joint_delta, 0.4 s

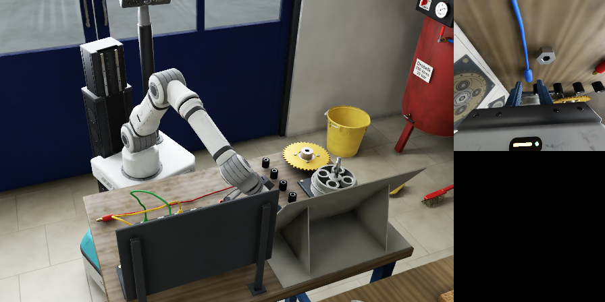R joints 6 32 79 42 67 83, 697 71 39, 17 60 -78, -96 27 -1, 31. Torso joints 301. Base. Camera 1393 -790 1030, -59 55 -59, 67 74 3

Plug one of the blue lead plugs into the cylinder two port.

R507507539550469455500 B500500500
